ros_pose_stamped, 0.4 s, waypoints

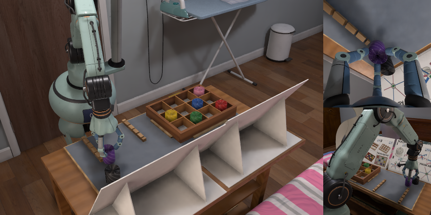R 464 -162 89, 1 0 -100, 97 26 1, 43, tips 0 -30 146, 26 15 146, -25 15 146. Base. Camera 1298 -524 869, -67 48 -56, 59 80 -1
pose: {position: {x: 0.4644, y: -0.1615, z: 0.0892}, orientation: {x: 0.609, y: 0.793, z: 0.001, w: 0.004}}
gripper: {position: 0.0432}
thumb: {thumb_x: 0.0000, thumb_y: -0.0296, thumb_z: 0.1463}
index: {index_x: 0.0256, index_y: 0.0154, index_z: 0.1463}
middle: {middle_x: -0.0252, middle_y: 0.0151, middle_z: 0.1459}
base: {forward: 0.0000, left: 0.0000, turn_left: 0.000}

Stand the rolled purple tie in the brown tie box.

pose: {position: {x: 0.4479, y: -0.1095, z: 0.1448}, orientation: {x: 0.582, y: 0.813, z: 0.000, w: 0.001}}
gripper: {position: 0.0281}
thumb: {thumb_x: 0.0000, thumb_y: -0.0211, thumb_z: 0.1437}
index: {index_x: 0.0165, index_y: 0.0073, index_z: 0.1423}
middle: {middle_x: -0.0163, middle_y: 0.0099, middle_z: 0.1427}
